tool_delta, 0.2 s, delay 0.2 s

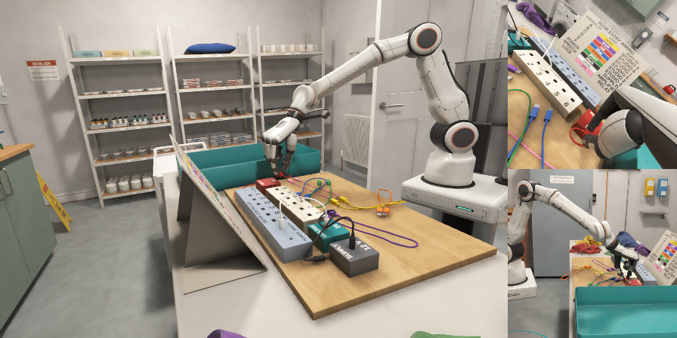R 77 297 959, -8 100 -2, -82 -8 -57, 0, tips 21 53 176, 22 82 178, 9 64 89, -15 61 80, -31 60 72. Base. Camera 388, -2 29 96, 100 6 0

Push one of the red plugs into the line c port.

R521456502501504464501t502517494i503481493m500500500r500500501l501500500 B500500500
